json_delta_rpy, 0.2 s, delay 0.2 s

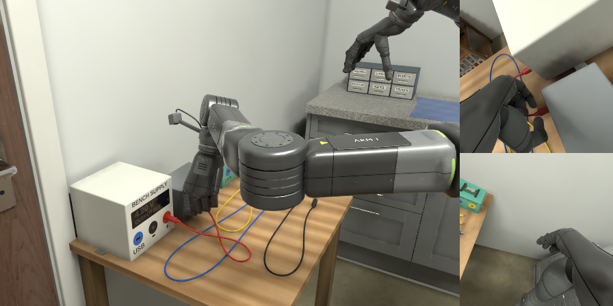R 433 -56 303, 0 0 -100, 100 0 0, 96, tips 15 -12 123, 21 106 124, 4 106 125, -13 107 122, -28 104 102. L 536 399 35, 19 -26 -95, 40 -86 32, 7, tips 18 -31 107, 18 -63 108, 6 -44 72, -10 -40 66, -21 -39 59. Base. Camera -92 867 501, 69 -61 -39, -66 -75 1

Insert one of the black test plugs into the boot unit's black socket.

{"left": {"position": {"x": -3.6, "y": 1.6, "z": 8.5}, "grip": 0.06}}
